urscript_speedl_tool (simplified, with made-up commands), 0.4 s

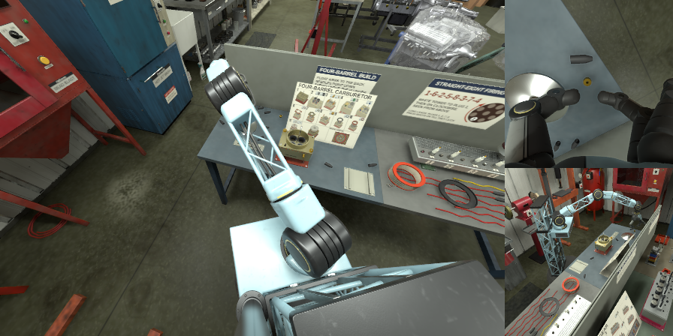R -174 724 930, -3 100 3, -54 -5 84, 28, tips 0 -27 158, 30 125 157, 0 25 160, -30 124 157. Base. Camera 1614, 0 83 55, 100 0 0

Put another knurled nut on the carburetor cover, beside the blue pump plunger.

speedl(in_tool([0.001, 0.000, 0.009, 0.00, 0.00, 0.00]), a=5)
rq_move(207)
set_thumb([0.000, 0.000, 0.000])
set_index([0.000, 0.000, 0.000])
set_middle([0.000, 0.000, 0.000])
set_ring([0.000, 0.000, 0.000])
set_base([0.000, 0.000, 0.000])
